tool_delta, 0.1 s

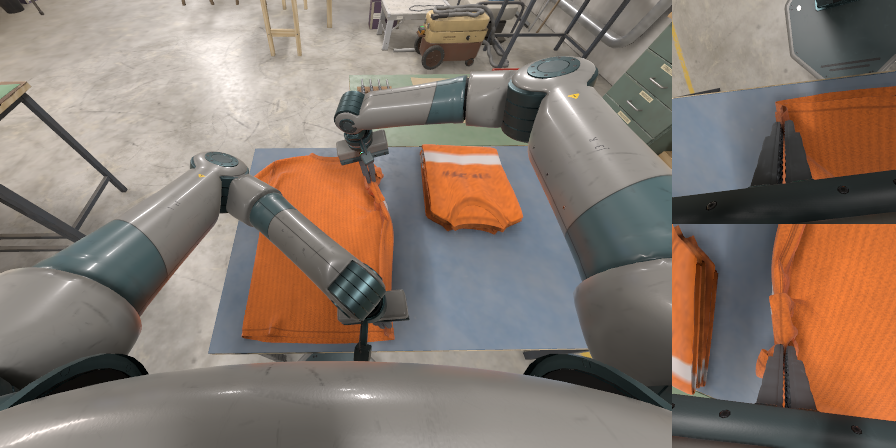R 108 592 548, 28 95 13, -96 28 -4, 4. L 116 633 128, 32 95 1, -95 32 -1, 4. Base. Head 0 57. Camera 1500, 0 84 54, 100 0 0

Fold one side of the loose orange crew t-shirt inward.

R499526500506498485497 L500515499507500500498 B500500500
